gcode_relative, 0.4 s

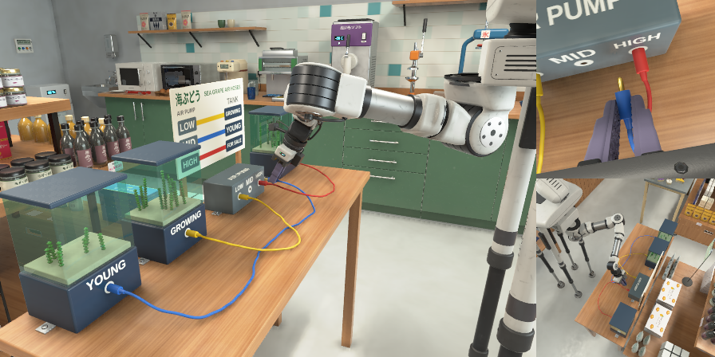R 747 -115 77, 47 0 -88, 0 -100 0, 13. Base. Camera 286 915 459, 40 -86 -32, -91 -42 -1

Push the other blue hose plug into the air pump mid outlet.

G91 G1 X12.8 Y29.2 Z-16.4 A0.0 B0.0 C0.0 S0.1
